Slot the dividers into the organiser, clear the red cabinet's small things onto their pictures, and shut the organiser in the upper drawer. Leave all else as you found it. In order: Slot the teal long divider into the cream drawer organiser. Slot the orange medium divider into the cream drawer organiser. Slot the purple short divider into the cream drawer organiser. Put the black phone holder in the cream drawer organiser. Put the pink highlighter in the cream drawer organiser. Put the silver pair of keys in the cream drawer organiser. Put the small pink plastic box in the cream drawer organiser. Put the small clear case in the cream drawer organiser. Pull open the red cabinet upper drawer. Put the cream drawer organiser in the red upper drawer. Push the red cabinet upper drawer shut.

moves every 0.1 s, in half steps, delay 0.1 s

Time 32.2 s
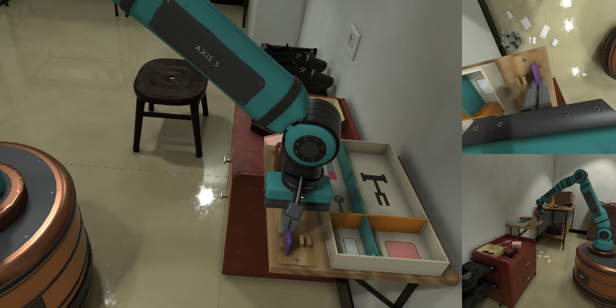C539 R535639368501600500400501503003

R498464502
R498438500
R500420502500502500500
R508420512500512500500
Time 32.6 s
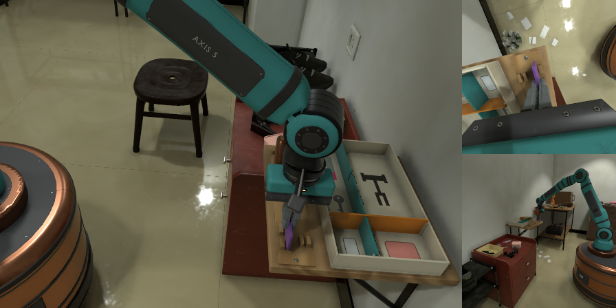C539 R535633368501600500400501503003

R519432525500526500500
R532458543500544502500
R543478555500558500500
R548492562500568500500
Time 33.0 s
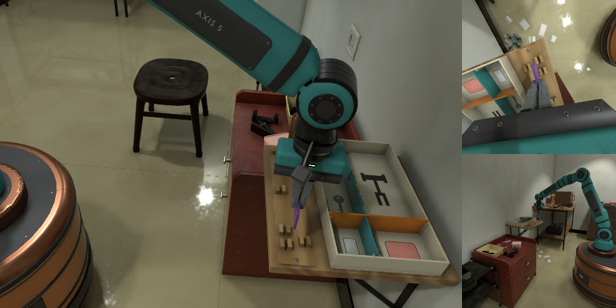C539 R538623373500600500402500519003

R551496566500572500500
R553496568500574500500
R554496569500574500500
R554498570501576497500
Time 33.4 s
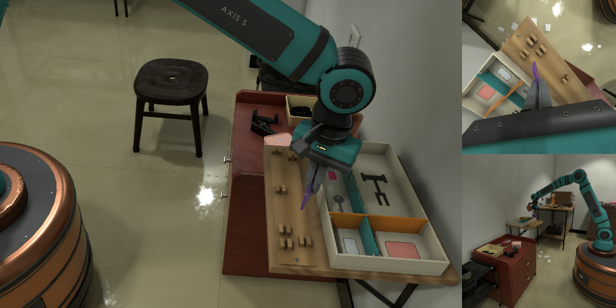C539 R547623383500600500417500556003

R552496569500576497500
R553496568500576497500
R552496568500574500500
R555496569500574500500
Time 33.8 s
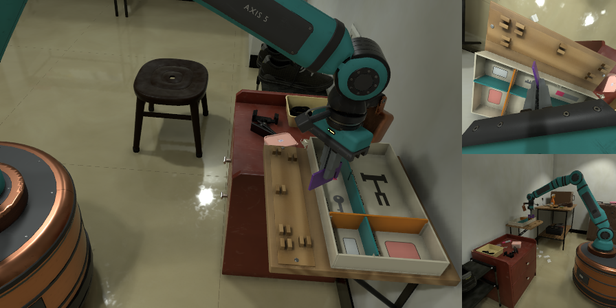C539 R556623394500600500448500585003

R553498567500574500500
R548500563501568498500
R543502554501560498500
R529510540500542498500
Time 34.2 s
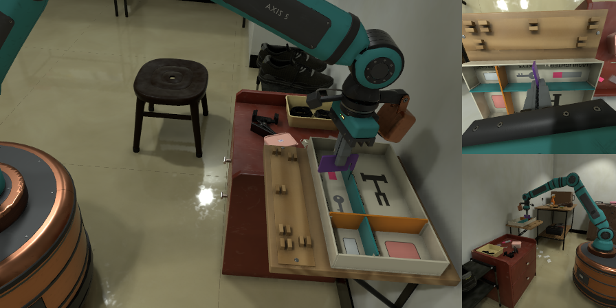C539 R564623405500600500486500599003

R518516524500526500500
R508516510
R504508504500506500500
R500502502
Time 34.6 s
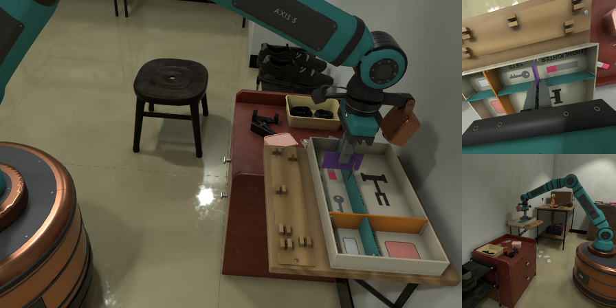C539 R568625409500600500501500600003

hold
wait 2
R500500500
R500504500
R500508500
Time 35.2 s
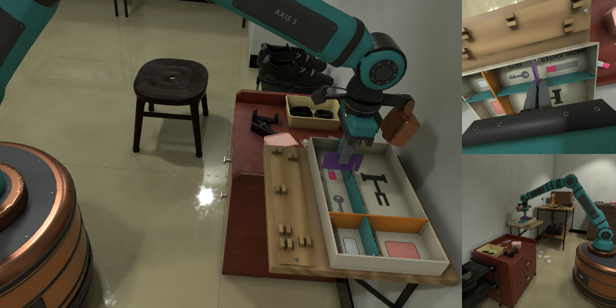C539 R568626409500600500502500600003

R498510500
R498512500
R498512500
R498512500
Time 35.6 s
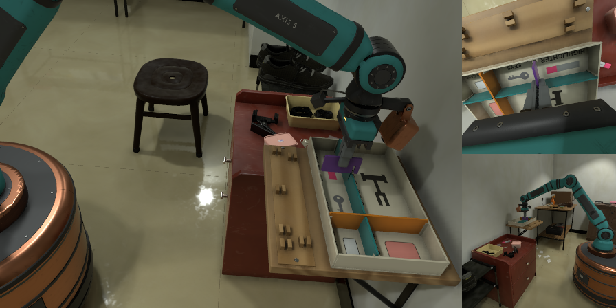C539 R568628409500600500502500600003

R498512500
R498512500
R498512500
R500512500
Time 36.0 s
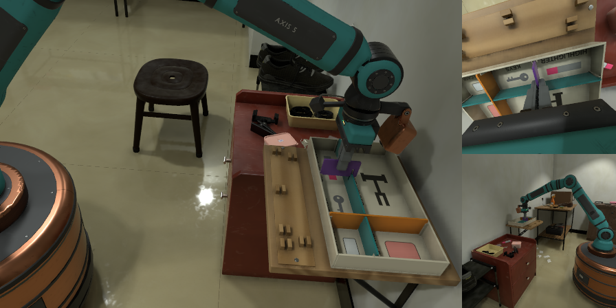C539 R568630409500600500502500600003

R500514500
R500514500
R498514500
R498512500
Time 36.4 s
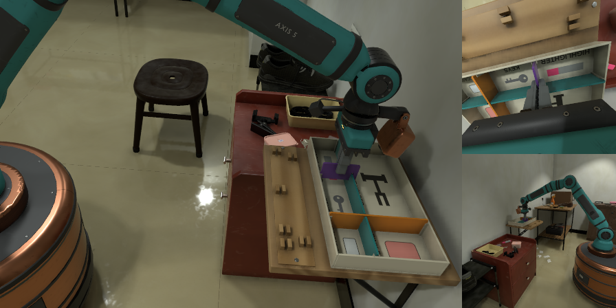C539 R568633409500600500502500600003

R498512500
R498512500
R498512500
R498512500
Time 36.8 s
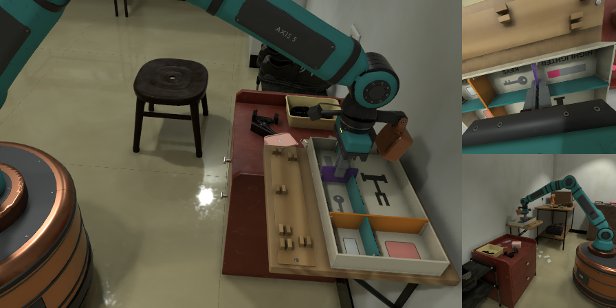C539 R568636409500600500502500600003

R500512500
R500512500
R500512500
R498512500
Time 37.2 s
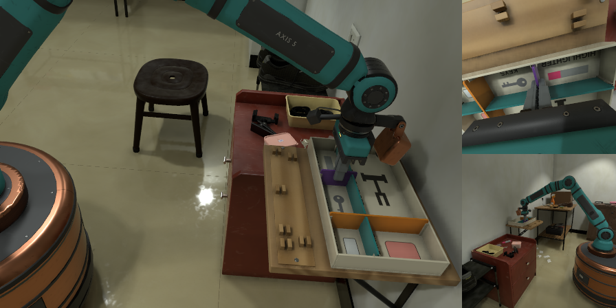C539 R568638409500600500502500600003

R498512500
R498512500
R498498500
hold
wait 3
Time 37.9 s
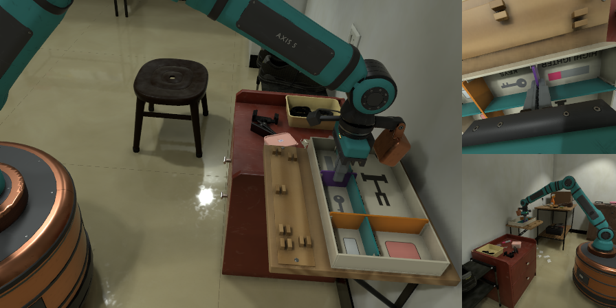C539 R568639409500600500502500600003

hold
R498498500500500500510
hold
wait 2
R498486500
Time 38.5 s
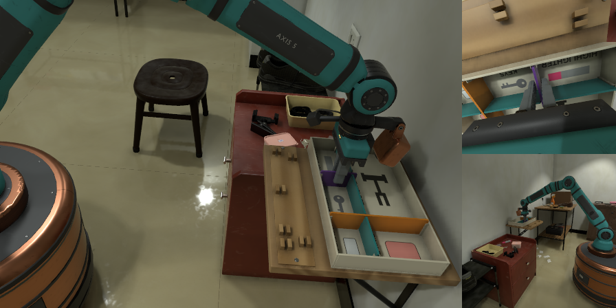C539 R568639409500600500502500600013

R498470500
R498448502
R498428502
R492424524500492500500
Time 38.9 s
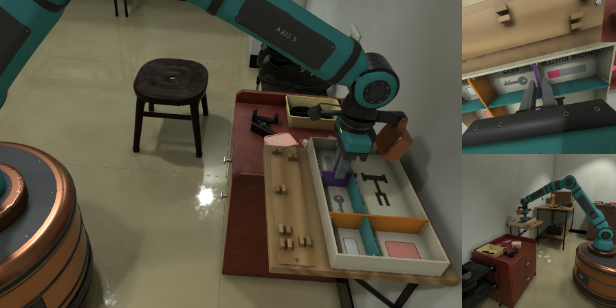C539 R568634409500600500502500600013

R485434558500480500500
R475452600500468500500
R468472629500458500500
R464488646500454500500
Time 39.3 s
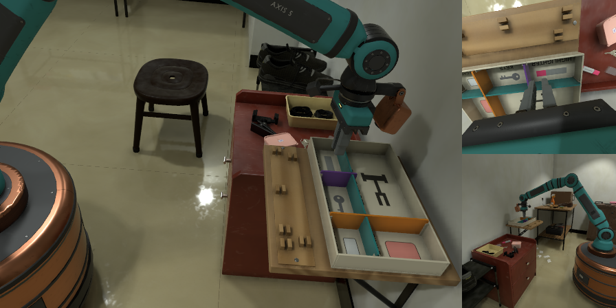C539 R566624419500600500490500600013

R462498652502450500500
R461504655502450500506
R461516653502448501500
R462528652502448501507
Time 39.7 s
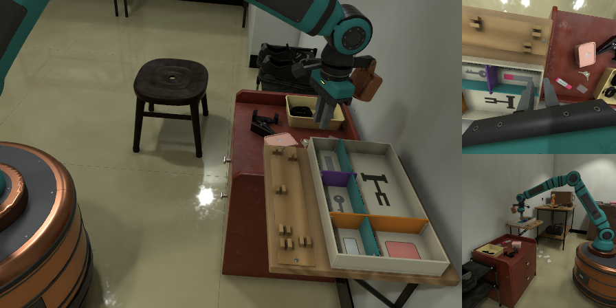C539 R560624444500600500463500593019

R464542648503448499500
R465556644501448498506
R465566639500450500500
R466574634500450500506
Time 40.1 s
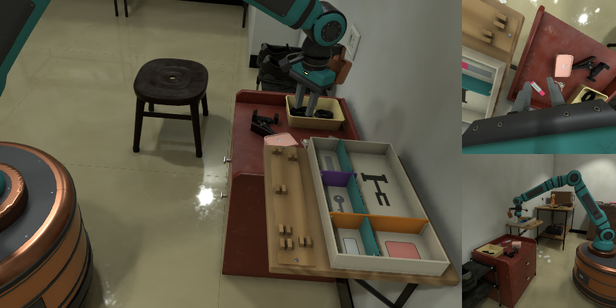C539 R554632468501600500438501578032

R466578632502450501500
R467580630503450500500
R466580631503450500500
R468580633502450499500
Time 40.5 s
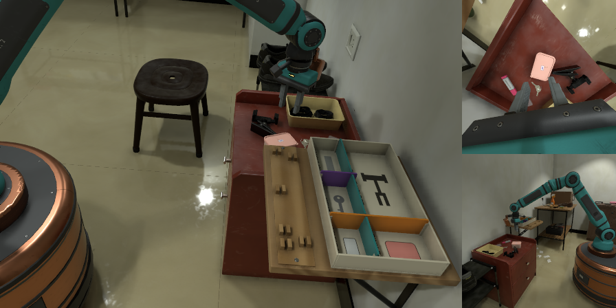C539 R549645490500600500418500558038

R467578632502450499500
R468578628500452500500
R470572620500454500500
R474566604502460499500
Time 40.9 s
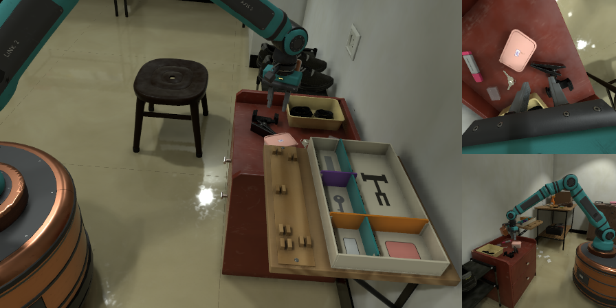C539 R544658511500600500406500533038

R477560587502466499500
R482552562502476500500
R487544539502484502500
R493530519
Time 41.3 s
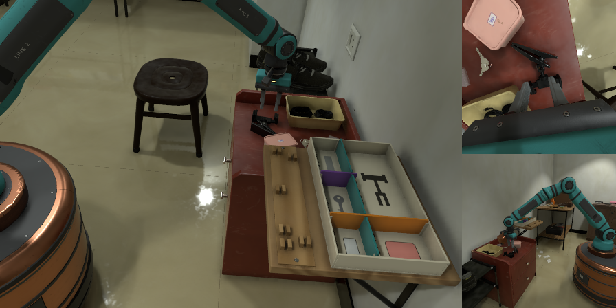C539 R541668525500600500401501515038

R497514508
R498504502
hold
hold
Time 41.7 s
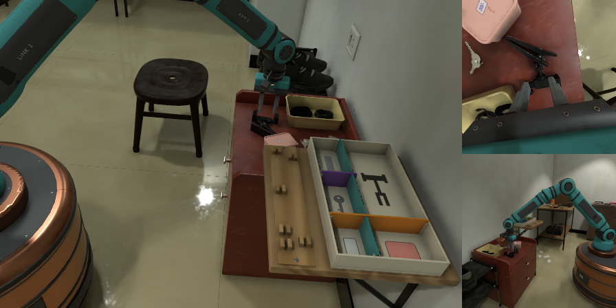C539 R540671526500600501401500513038

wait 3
R500496498
hold
hold
R500510498
R498524498
R498540500500502498500
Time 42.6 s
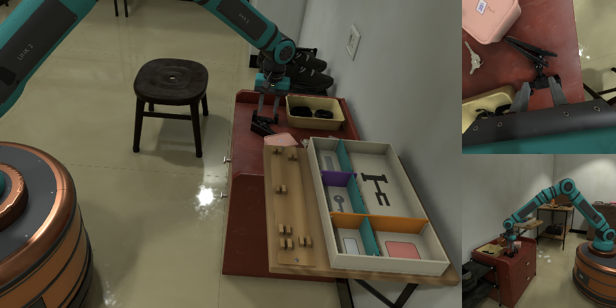C539 R540672526500600501401500513038

R498546500
R498546500
R500542500500500500500
R500536498
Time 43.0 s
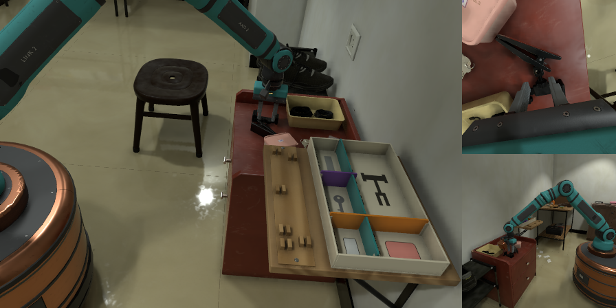C539 R540680526500600500401500513038

R500530498
R498518498
R498508500
hold
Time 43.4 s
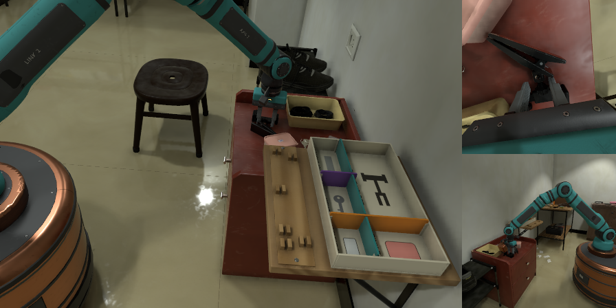C539 R540685526500600500401500513038

hold
R500496500500500500462
hold
hold
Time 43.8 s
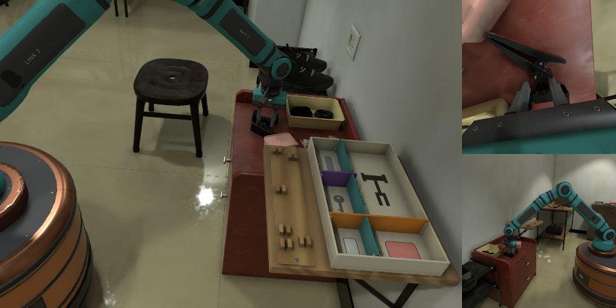C539 R540686526500600500401500513027

hold
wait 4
R498478498
R500456498
R499424496
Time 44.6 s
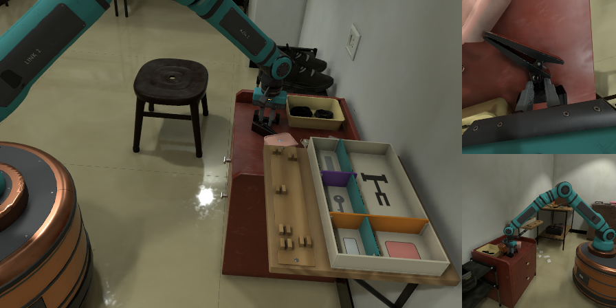C539 R540685526500600500401500513022

R503400492
R509378477
R518364457500498500500
R526354440
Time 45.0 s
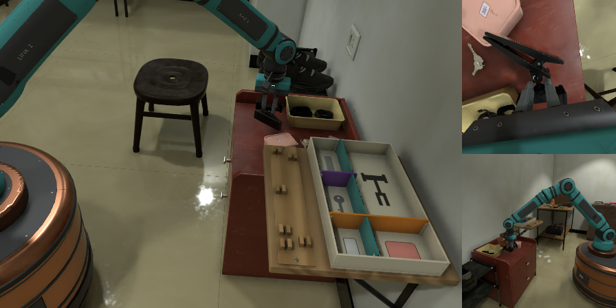C539 R541669525500600500401500513022

R531350429500496500500
R536352421
R540358413500496500500
R546372396500496500500
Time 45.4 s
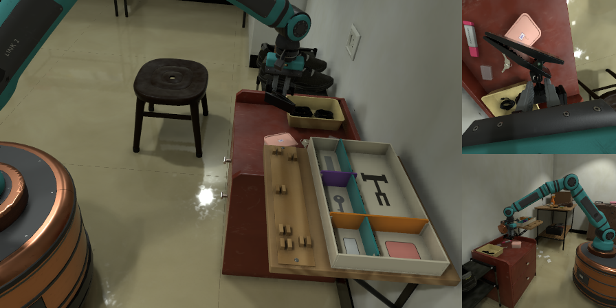C539 R547645513500600501401500511022

R551392384500496500500
R561418367498496500500
R564442357498496500500
R568468349498496500500
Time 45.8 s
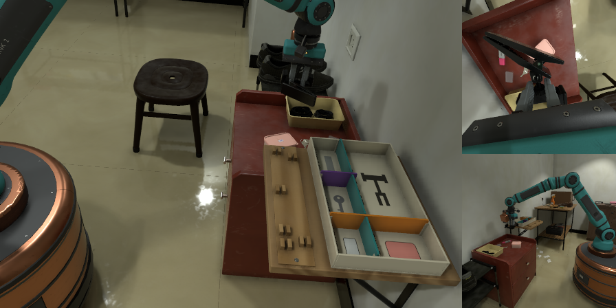C539 R556629494500600501400500509022

R569484348
R572492346500496500500
R572496344
R573496344500496498500
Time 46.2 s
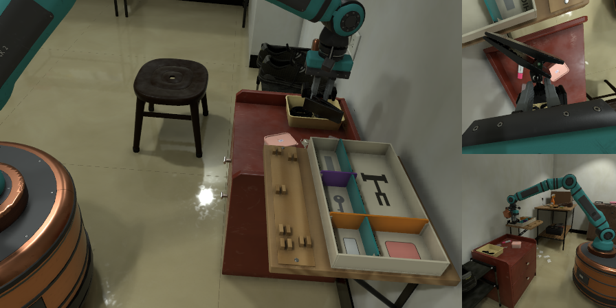C539 R567626470499600501400499507022

R572496343498496498500
R571498345498496498500
R570496344
R569498349500496500500
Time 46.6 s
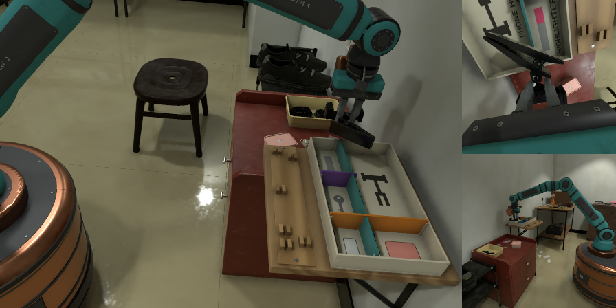C539 R579626445500600501400500505022

R566498355
R559500372500496500500
R549502392
R534510423
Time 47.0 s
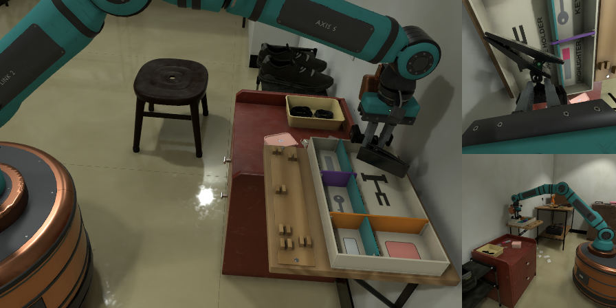C539 R590627422500600501400500503022

R521516449
R509514476
R504506488
R500500496
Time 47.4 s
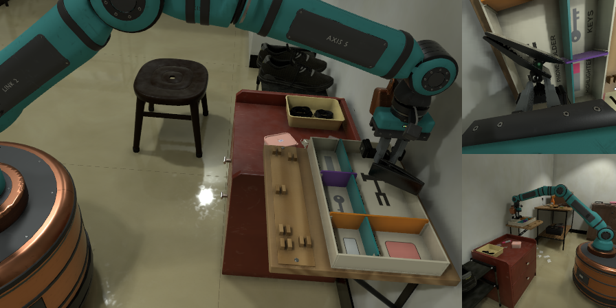C539 R594629414500600501400500502022

hold
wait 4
R498496502
hold
hold
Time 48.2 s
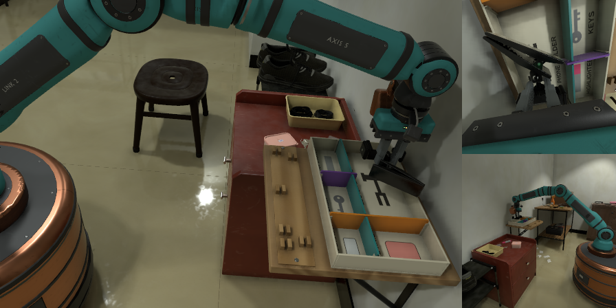C539 R594629413500600501400500502022

hold
hold
R500510500
R500524502
R500540502
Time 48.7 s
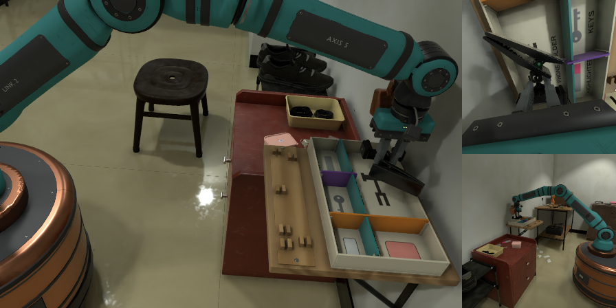C539 R594630414500600501400500502022

R498548500
R498550500
R498546500
R500536500
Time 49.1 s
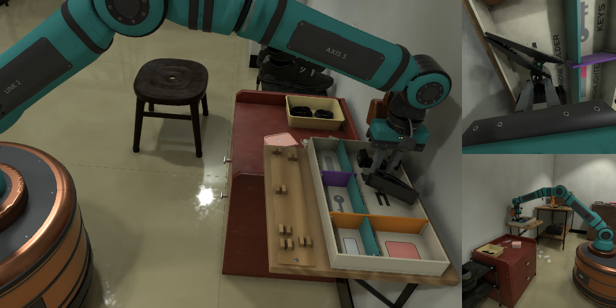C539 R594637414500600501400500502022

R498526500
R498514500
R498506500500500500510
R498500500500500500506
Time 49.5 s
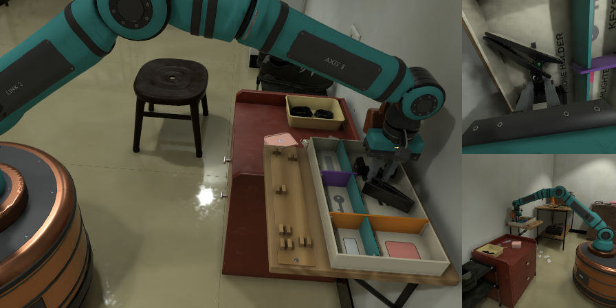C539 R594643414500600501400500502022

hold
hold
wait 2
R500480500
R500460500
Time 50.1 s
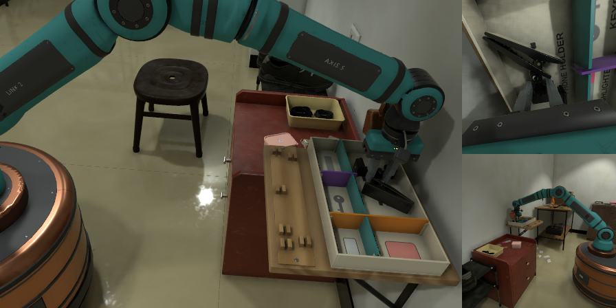C539 R594643414500600501400500502028

R498436500
R498420502
R496410512500502500500
R497410530500504500500
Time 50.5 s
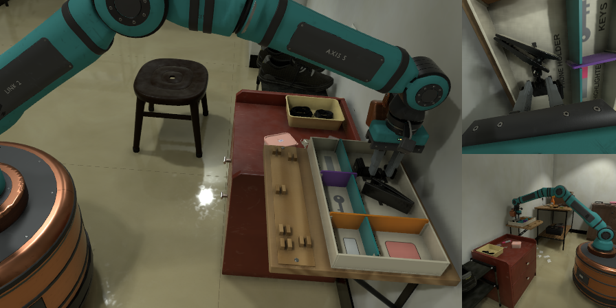C539 R594636414500600501400500502028

R494434570500510500500
R493460610500516500500
R492486642500522500500
R490506653500524500500
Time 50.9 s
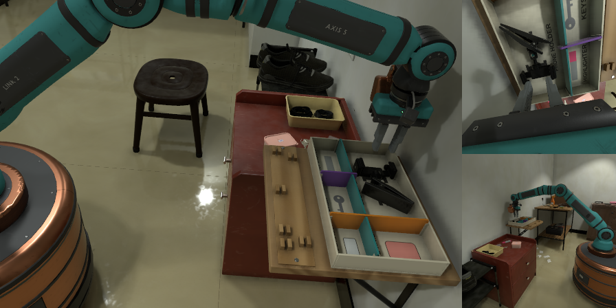C539 R594624423500600501400500507028

R489528652500526500500
R490552645500526500505
R490580630500526500500
R492602614500526500504
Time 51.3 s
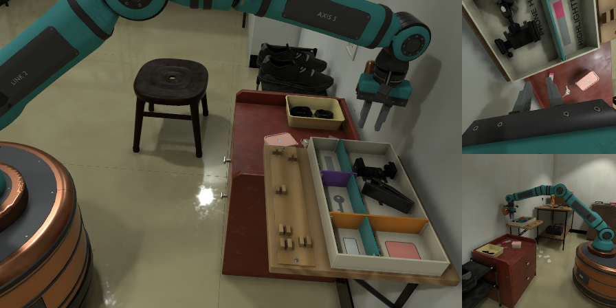C539 R592628447500600500402500521033

R493618601502524500500
R495626589502524499505
R495628580502522499500
R495622572501520497500
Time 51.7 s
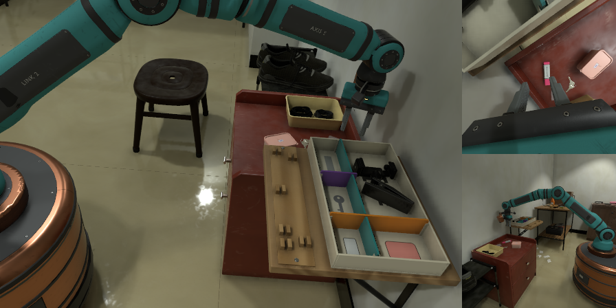C539 R591646465500600500406500535042

R494606559499518498500
R494590546500514500500
R497568530
R497550517502504499500
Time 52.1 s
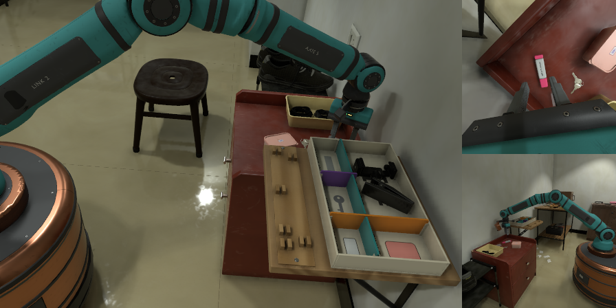C539 R591665476500600500410500545042

R498526505
R498512501
hold
hold
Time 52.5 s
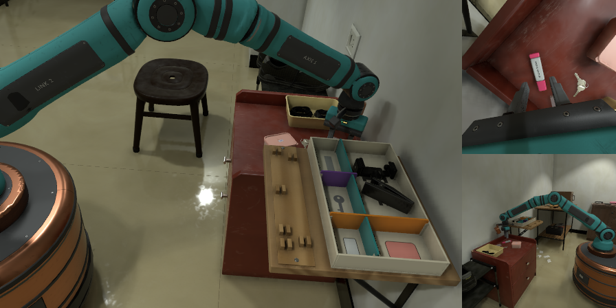C539 R591671478500600500411500546042

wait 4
R499496498
hold
hold
R499514498
R499532498
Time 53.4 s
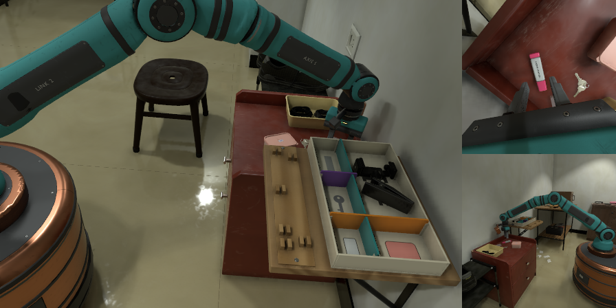C539 R591672478500600500411500546042

R498554496
R498564496
R497560499
R497548499
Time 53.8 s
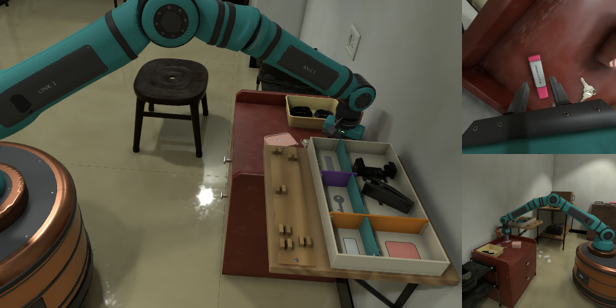C539 R591680478500600500411500546042

R497528499
hold
hold
hold
